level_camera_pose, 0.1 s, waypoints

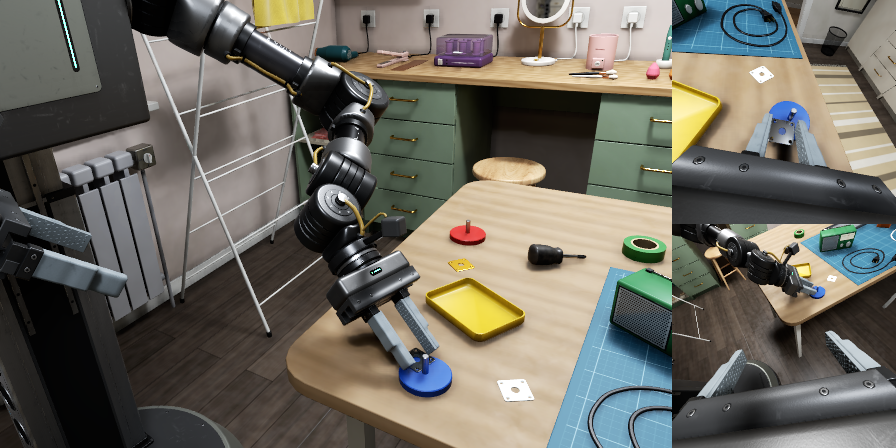R -245 233 437, 62 64 45, 61 -3 -79, 110. L 75 429 522, 50 60 -62, -78 0 -63, 33. Camera 454, -2 43 90, 100 6 0
R439558359562564545561497421110 L519607381550560438422500437033

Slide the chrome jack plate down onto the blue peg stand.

L519604381550561438422500437000
